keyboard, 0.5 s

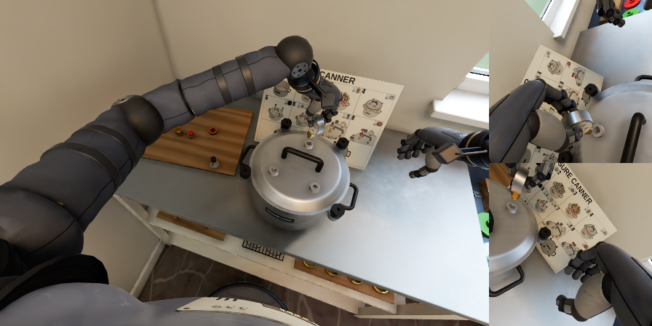R 380 451 293, 0 100 0, -7 0 100, 34, tips 16 22 124, 21 71 125, 4 72 125, -13 72 121, -28 74 109. L 190 450 426, -1 100 0, -92 0 -39, 15, tips 15 -31 125, 24 -61 125, 6 -60 125, -10 -43 56, -22 -41 51. Base. Head 12 57. Camera 729, 0 84 55, 100 0 0

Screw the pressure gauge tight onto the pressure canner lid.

L> a1 r11 x15
